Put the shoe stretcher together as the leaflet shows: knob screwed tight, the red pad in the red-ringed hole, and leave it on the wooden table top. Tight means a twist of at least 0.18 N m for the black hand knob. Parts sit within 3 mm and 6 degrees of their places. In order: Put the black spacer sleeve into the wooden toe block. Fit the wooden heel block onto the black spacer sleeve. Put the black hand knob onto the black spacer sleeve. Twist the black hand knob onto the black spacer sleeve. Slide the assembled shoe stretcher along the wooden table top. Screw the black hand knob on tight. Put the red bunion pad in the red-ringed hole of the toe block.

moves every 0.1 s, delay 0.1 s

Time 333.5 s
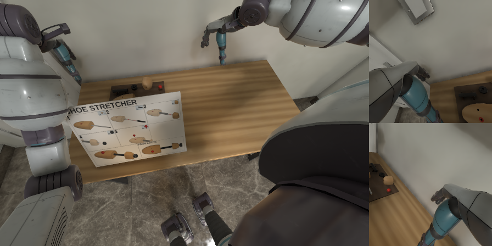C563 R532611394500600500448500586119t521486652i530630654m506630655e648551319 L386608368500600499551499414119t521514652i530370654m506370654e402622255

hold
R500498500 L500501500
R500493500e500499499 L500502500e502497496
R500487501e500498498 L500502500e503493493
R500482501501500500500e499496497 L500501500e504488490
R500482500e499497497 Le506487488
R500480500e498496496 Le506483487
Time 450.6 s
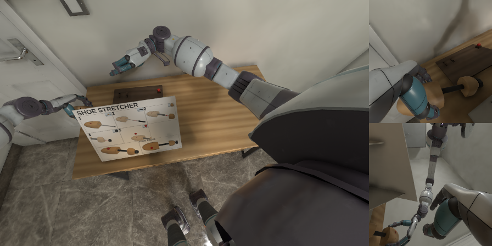C563 R424617371413544478492444418029t521524653i522592655m509555593e562614345 L361670352525597499503498400072t520489653i531399654m506394654e346568225

L508474519501502498500e502493511
L506481514
L505489509500501499500
L502494505
L501496502
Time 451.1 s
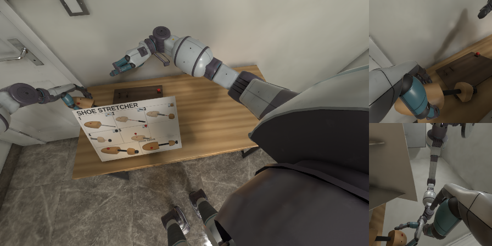C563 R424618371413544478492444418029t521524653i522592655m509555593e562615345 L364661359527596499501498400055t522479653i529408654m506398654e346565229

L500502500t502475492i500519495m500518497
Li500517496m500516498
L500501500t497520507i501491504m500496503
Lt497520508i501489505m500492504
Lt498513507i501494504m500496503
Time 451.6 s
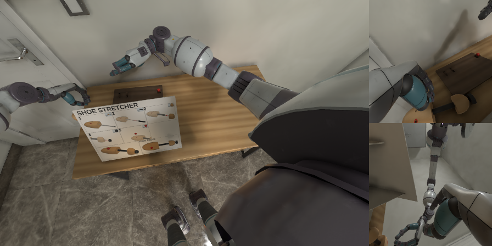C563 R424618371413544478492444418029t521524653i522592655m509555593e562615345 L364661359527596499501498400013t523454650i530424653m506416653e346565230

L500500500t499500502i500503501m500504500
Lt500494501i500506500m500506500
Lt500493500i500507500m500505500
Li500506500m500505500
Lt500494500i500507500m500505500
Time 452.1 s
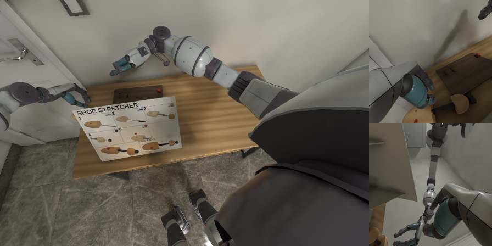C563 R424618371413544478492444418029t521524653i522592655m509555593e562615345 L364661360527596499501498400013t522456654i530426655m506420655e346565230

Lt500495500i500507500m500505500
Lt500495500i500507500m500505500
Lt500505499i500496499
L501501500499501501500t500510500i500490499m500498500
L501503499497501502500t500513500i500484501m500493500
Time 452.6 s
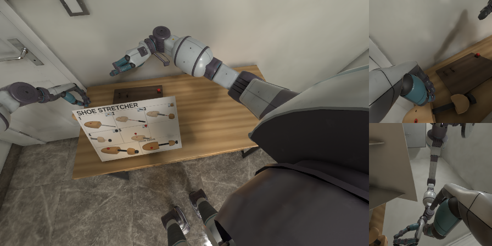C563 R424618371413544478492444418029t521524653i522592655m509555593e562615345 L364661359527596499501498400003t522453653i530432655m506427655e346565230

L502505498495502503500t500512500i500487500m500490500
L503507498494503504500t500510500i500491500m500491500
L504509498493503505500
L504509497492503505500
L503508497492503506500
